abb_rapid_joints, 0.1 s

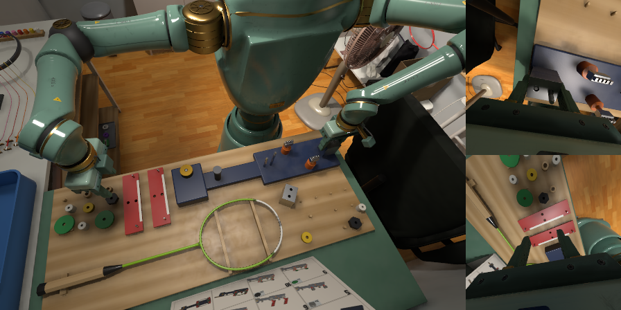R joints 101 98 -87 101 -127 114 67, 363 -565 193, 0 1 -100, -98 19 0, 53. L joints 125 20 -137 129 100 -55 115, 360 120 79, 0 0 -100, 0 -100 0, 52. Torso joints 265. Base. Camera 658 -339 733, -46 16 -87, 28 96 3
T_ROB_R: MoveAbsJ [101.0,97.6,-87.0,101.2,-126.9,114.5,66.6], vmax, fine, tool0;
T_ROB_R: g_MoveTo 53.0;
T_ROB_L: MoveAbsJ [124.8,20.3,-136.7,128.7,100.0,-55.0,115.1], vmax, fine, tool0;
T_ROB_L: g_MoveTo 51.8;
Set_torso [264.6];
Set_base [0.0,0.0,0.0];

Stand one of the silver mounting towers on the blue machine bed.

T_ROB_L: MoveAbsJ [124.6,20.5,-136.2,128.8,100.1,-55.5,115.4], vmax, fine, tool0;
T_ROB_L: g_MoveTo 41.5;
Set_base [0.0,-0.1,0.0];
